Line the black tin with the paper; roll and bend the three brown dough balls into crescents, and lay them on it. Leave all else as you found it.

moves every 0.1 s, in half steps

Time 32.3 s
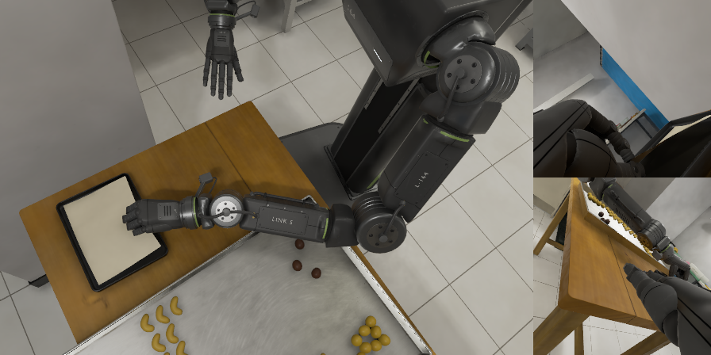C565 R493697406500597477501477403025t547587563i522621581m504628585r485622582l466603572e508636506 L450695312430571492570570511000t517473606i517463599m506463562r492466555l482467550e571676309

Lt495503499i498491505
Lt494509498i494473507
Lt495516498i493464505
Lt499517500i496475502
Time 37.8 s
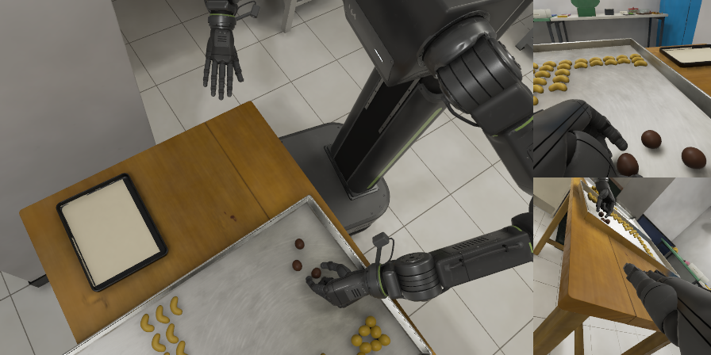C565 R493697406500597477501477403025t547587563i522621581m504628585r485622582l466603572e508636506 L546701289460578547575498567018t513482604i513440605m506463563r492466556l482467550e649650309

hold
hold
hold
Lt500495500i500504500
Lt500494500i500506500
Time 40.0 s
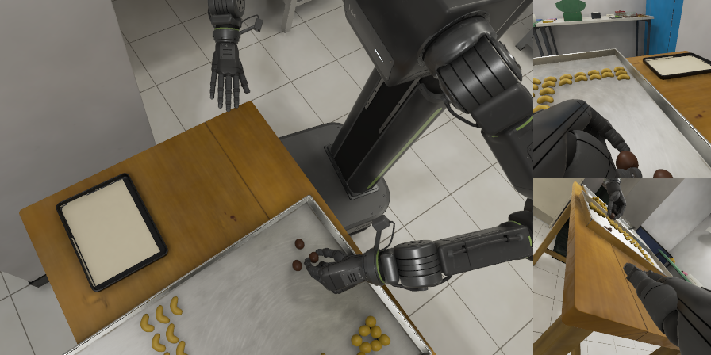C565 R497702398502595469505469405025t547587563i522621581m504628585r485622582l466603572e506642503 L541690297466580550581498558007t513475604i513447605m506463560r492466553l482466548e648651309

R528534456484490500500 L414484629494550498500
R528532456484492500500 L406492641494554498500r500500499
R530532457484492500500 L408496645493556496500e374512417
R527530460486492498500 L413502639491552498500e363544450
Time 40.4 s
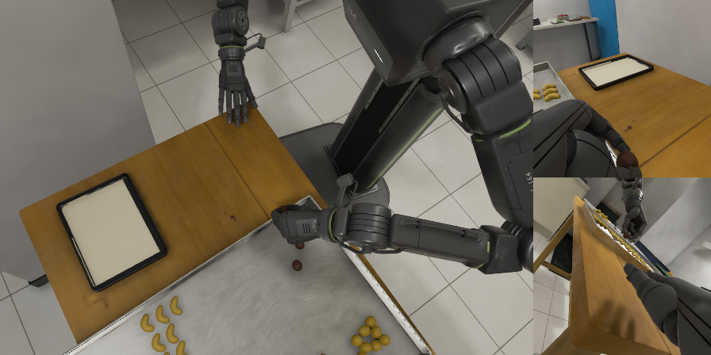C565 R502708390504592461510461409025t547587563i522621581m504628585r485622582l466603572e505649497 L525689321485582555595498530006t513474605i513447605m506463560r492466553l482466548e631651294

R522524469489494498500 L421512627493542499500r500500501e370576490
R517516478492496501500 L427522617496532499500l500501501e383594525
L435536605e401594546
L445544590m499500501
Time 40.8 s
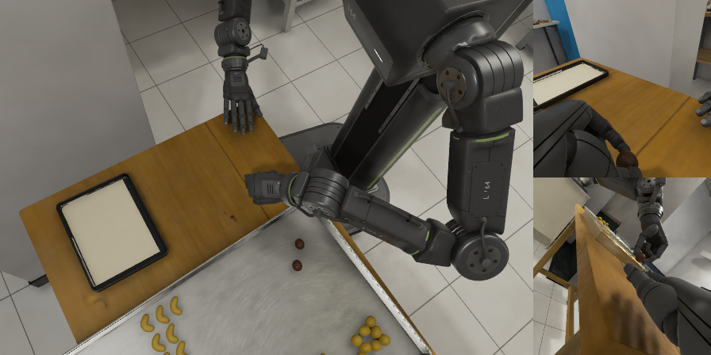C565 R505711386505590457512457411025t547587563i522621581m504628585r485622582l466603572e505653494 L513694340495584554599497513006t513474605i513447605m506463560r492466554l482467549e611666296

L459548571
L472544550
L485534527t500499500m500500501
L495522512r500500501
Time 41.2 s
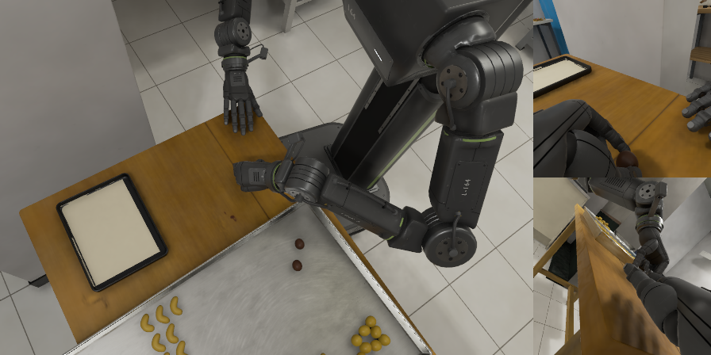C565 R505711386505590457512457411025t547587563i522621581m504628585r485622582l466603572e505654494 L508701348495584554599497513006t513474605i513447605m505463561r492466554l482467549e604675303

L500512503
hold
Lt500498499
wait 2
Lt502503500i501499500
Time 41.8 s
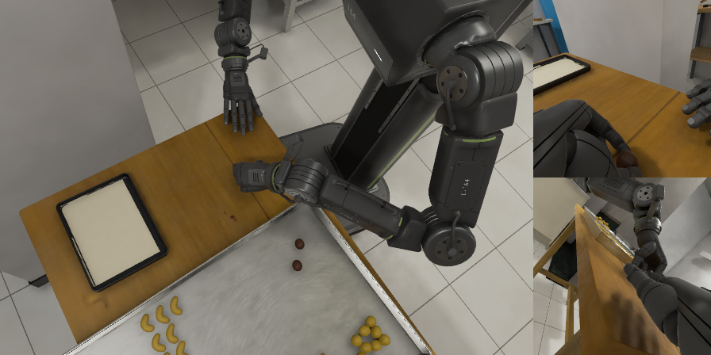C565 R505711386505590457512457411025t547587563i522621581m504628585r485622582l466603572e505654494 L508702349495584554599498513006t513474604i513447605m505463561r492466555l482467549e604675304

hold
hold
Lt501503500
Lt501503500i500499500
Lt501503500
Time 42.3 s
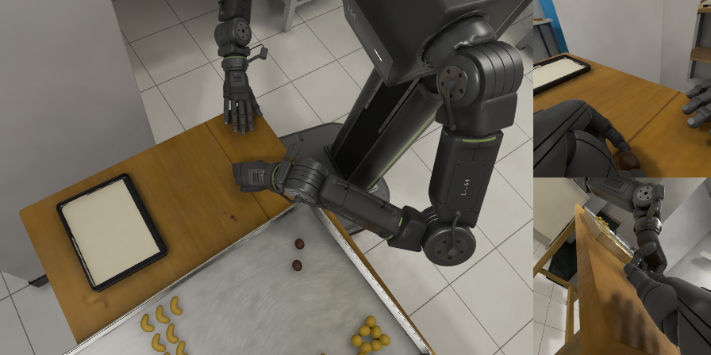C565 R505711386505590457512457411025t547587563i522621581m504628585r485622582l466603572e505654494 L508702349495584554599498513011t515478605i514446605m505463561r492466555l482467549e604675304

Lt501504500
hold
Lt501503500i501499500
Lt501503500
hold
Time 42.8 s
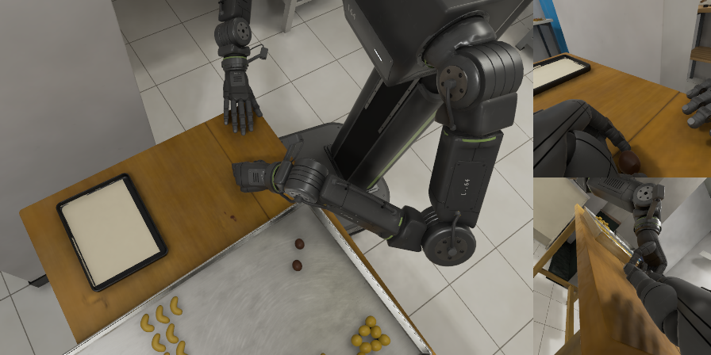C565 R505711386505590457512457411025t547587563i522621581m504628585r485622582l466603572e505654494 L508702349495584554599498513016t517483605i515445605m505463561r492466555l482467549e604675304

hold
Li501499500
L500496500i502493500
L500488500i502493500
R501500498 L503476497
R504500493 L504462480i501498500
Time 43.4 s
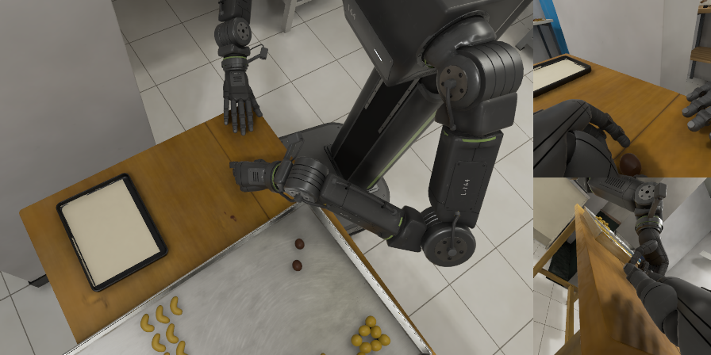C565 R505711386505590457512457411025t547587563i522621581m504628585r485622582l466603572e505654493 L508700348495584554599498513021t517484605i517438605m505463561r492466555l482467549e604675303

R504500483498498499500e488502484 L507452456502502501500
R508498467e482508471 L512456423
R507498453 L514466401
R508498454 L513476406500500500500
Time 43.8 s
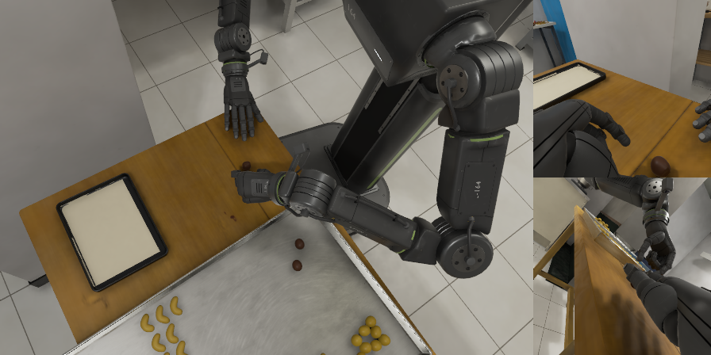C565 R505711381506590456513456411025t547587563i522621581m504628585r485622582l466603572e503655489 L509693337495584555599498512021t517484605i518438605m505463561r492466555l482467549e606667296

R507498461 L509484426
R504498477 L507490458
L504494483
R501498498500500500500
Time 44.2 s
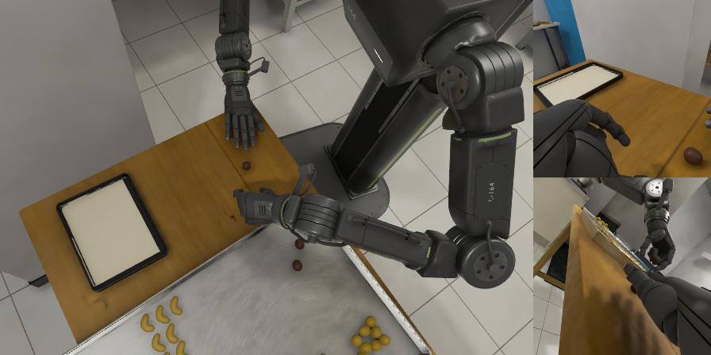C565 R506711376506590456513456411025t547587563i522621581m504628585r485622582l466603572e502658485 L510691327495584555599498512021t517484605i518438605m505463561r492466555l482467549e609661291

hold
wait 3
R503500503 L500500503
hold
R503500503
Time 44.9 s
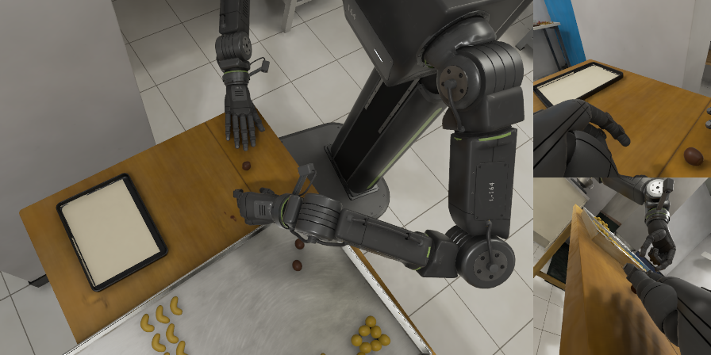C565 R506711376506590457513456411025t547587563i522621581m504628585r485622582l466603572e502658485 L510691327495584554599498512021t517484605i518438605m505463561r492466555l482467549e609661291

L502500501
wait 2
R503500487
R507500471
R508500451
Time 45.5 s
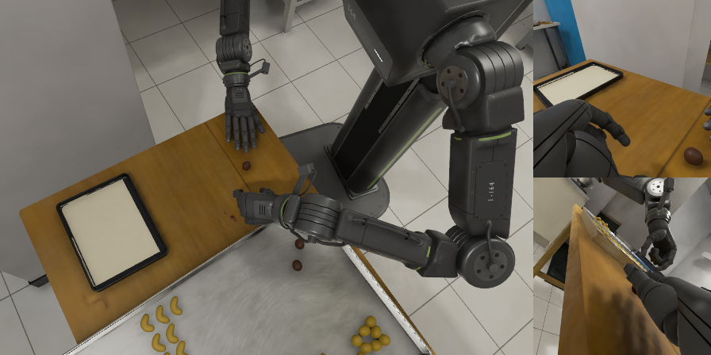C565 R506711374506590457513456411025t547587563i522621581m504628585r485622582l466603572e502659484 L510691327495584554599498512021t517484605i518438605m505463561r492466555l482467549e609661291

R509502438
R509510441
R507514453500502500500
R507516471
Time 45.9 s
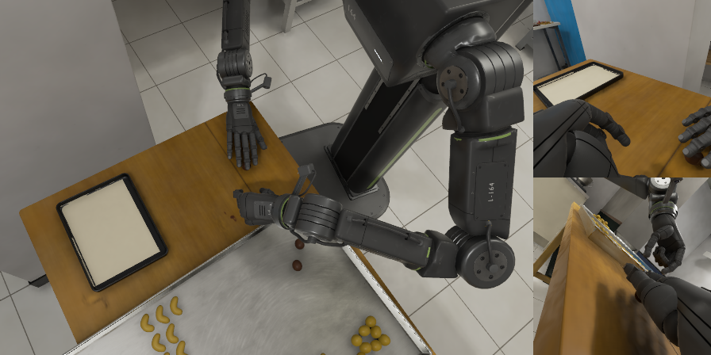C565 R508713364507590457513456411025t547587563i522621581m504628585r485622582l466603572e503666475 L510691327495584555599498512021t517484605i518438605m505463561r492466555l482467549e609661291

R504514480
R504512477
R505510470
R506508463
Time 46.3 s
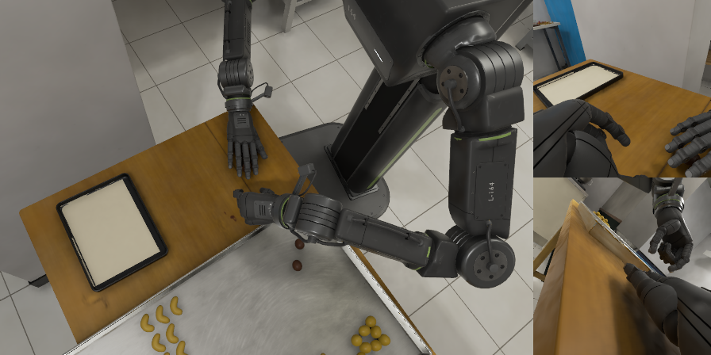C565 R508715359506590457512456411025t547587563i522621581m504629585r485622582l466603572e504669471 L510691327495584554599498512021t517484605i518438605m505463561r492466555l482467549e609661291

R506506466m500500501
R504502490
R500500521
R495498554
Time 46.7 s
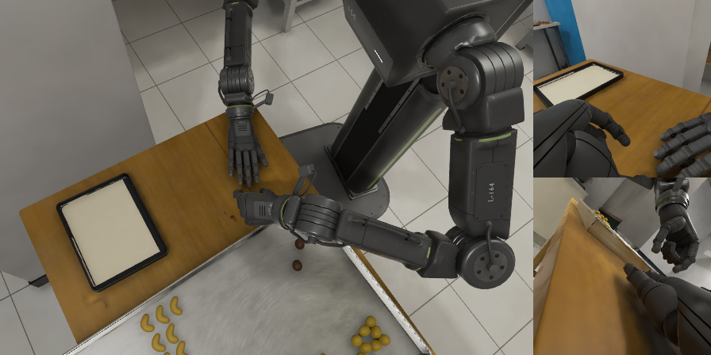C565 R509716357506590457512456411026t547587563i522621581m504630585r485622582l466603572e504670468 L510691327495584555599498512021t517484605i518438605m505463561r492466555l482467549e609661291

R492498573m500499502
R491496572
R492496554m500497503
R497500519m500496504
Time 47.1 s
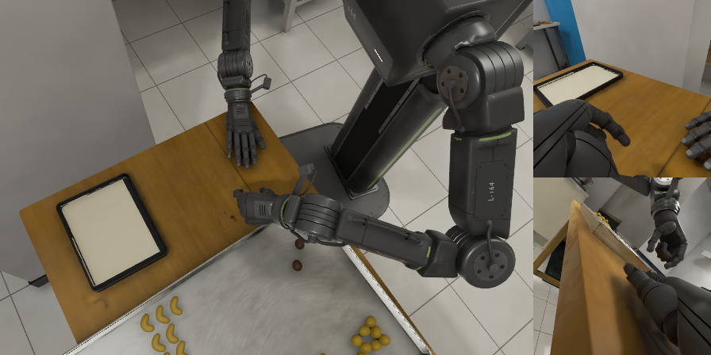C565 R507715368506590456512456411026t547587563i522621581m504631584r485622582l466603572e503664478 L510691327495584555599498512021t517484605i518438605m505463561r492466555l482467549e609661291

R503504484m500496504
R508508448
R512510428
R512508428m500497503
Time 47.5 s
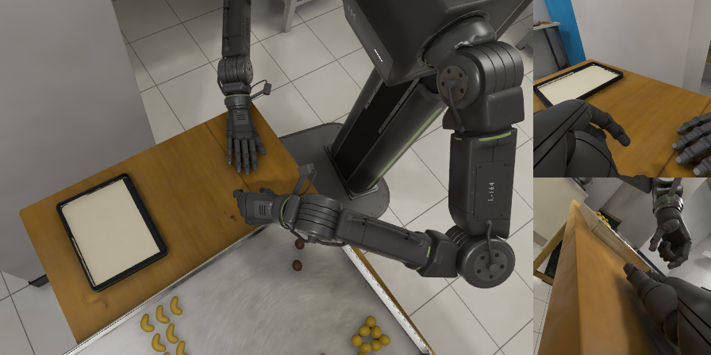C565 R508716361507590456512456411025t547587563i522621581m504629585r485622582l466603572e503668472 L510691327495584554599498512021t517484605i518438605m505463561r492466555l482467549e609661291

R509506444502500501500
R505502476m500498503
R500500506
R497498537
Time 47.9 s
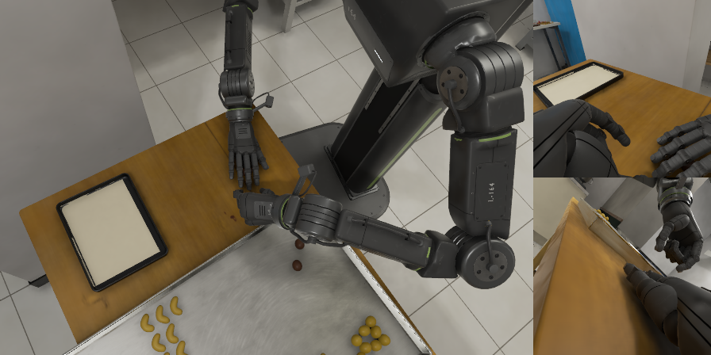C565 R509717355506590457512457411025t547587563i522621581m504628587r485622582l466603572e504671466 L510691327495584555599498512021t517484605i518438605m505463561r492466555l482467549e609661291

R493498557m500499501
R491496569
R491496569
R494496559
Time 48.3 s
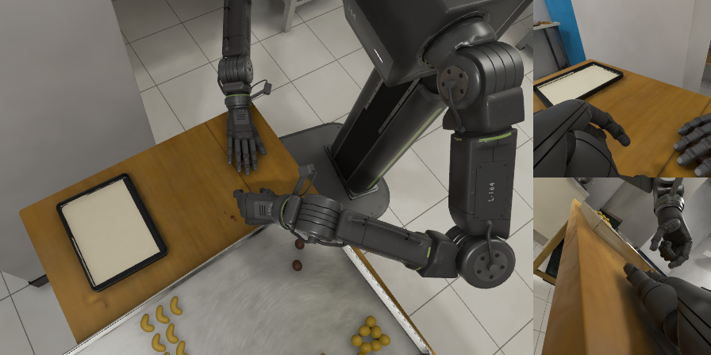C565 R507716365506590457512456411025t547587563i522621581m504629585r485622582l466603572e503666475 L510691327495584555599498512021t517484605i518438605m505463561r492466555l482467549e609661291

R496498541
R499502510
R504504480
R509506447
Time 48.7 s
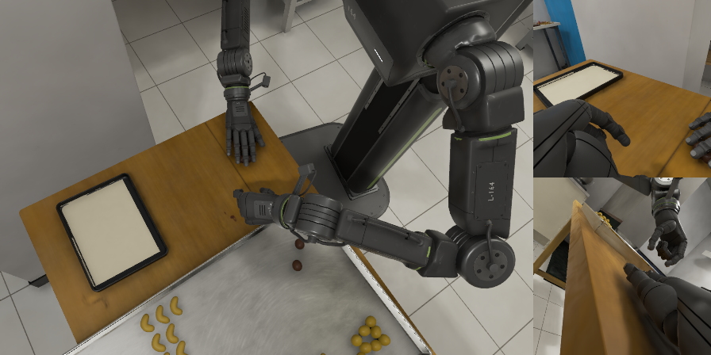C565 R507716368506590457512456411025t547587563i522621581m504629585r485622582l466603572e502664478 L510691327495584554599498512021t517484605i518438605m505463561r492466555l482467549e609661291

R512508428m501497504
R512508428
R509506444
R505504476
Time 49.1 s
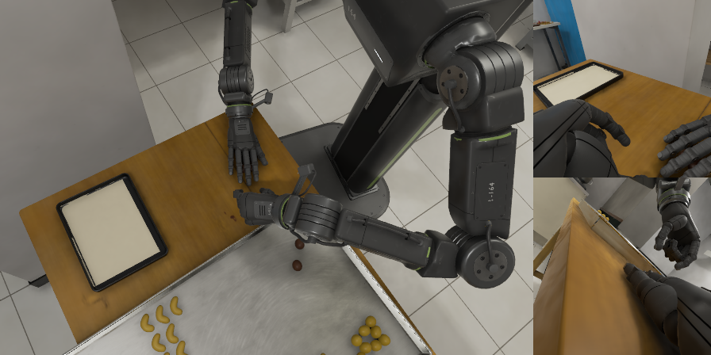C565 R509718356506590457512456411025t547587563i522621581m504629586r485622582l466603572e504670467 L510691327495584555599498512021t517484605i518438605m505463561r492466555l482467549e609661291

R500500506
R495500536m499498503
R493498557
R491496569m499498502
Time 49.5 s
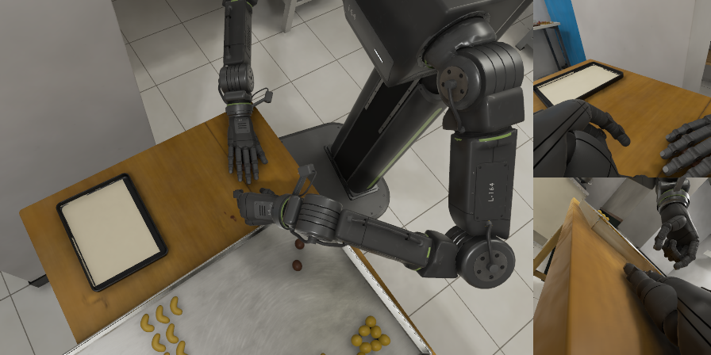C565 R508717360506590457512456411025t547587563i522621581m504629585r485622582l466603572e504669470 L510691327495584555599498512021t517484605i518438605m505463561r492466555l482467549e609661291

R491496572m500499501
R493494560
R495492546
R498494527m500500499
